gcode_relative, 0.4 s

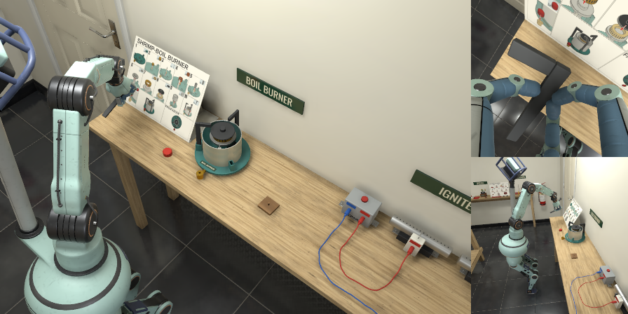R 469 357 183, 29 30 -91, 12 -95 -28, 12, tips 0 -20 132, 6 9 129, -6 9 130. Base. Camera -253 -797 1330, 50 40 -76, 63 -78 0

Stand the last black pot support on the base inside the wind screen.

G91 G1 X-4.1 Y-61.7 Z61.6 A8.1 B-12.5 C-4.4 S9.6
